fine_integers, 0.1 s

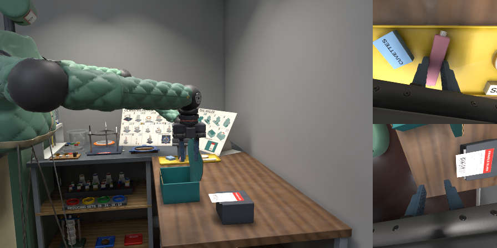R 782 -229 224, 0 0 -100, 99 16 0, 36. L 731 529 21, 0 -1 -100, 100 -7 0, 23. Base. Camera 790 -1261 503, -2 99 -15, 100 1 -2
78159,-22906,22366,-20338,-23878,17,3557,73106,52902,2082,22972,21424,-111,2341,0,0,0

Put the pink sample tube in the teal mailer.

78135,-22891,22392,-20338,-23877,12,3557,73044,51948,6778,23252,21124,-30,2066,3,3,-2
